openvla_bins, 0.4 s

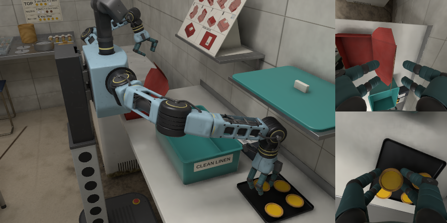R 321 250 960, 2 87 49, 76 -32 56, 37, tips 19 -26 131, 19 27 130, -19 28 131, -19 -29 131. L -104 -318 1549, 35 83 43, 88 -46 16, 41, tips 19 28 113, 19 -29 113, -19 -29 113, -19 28 113. Base. Camera 1602, -1 -87 -48

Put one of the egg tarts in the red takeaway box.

52 104 116 127 79 100 49 128 128 128 128 128 128 128 128 128 128 128 128 128 128 128 128 128 128 93 128 128 128 128 128 128 128 128 128 128 128 128 128 128 128
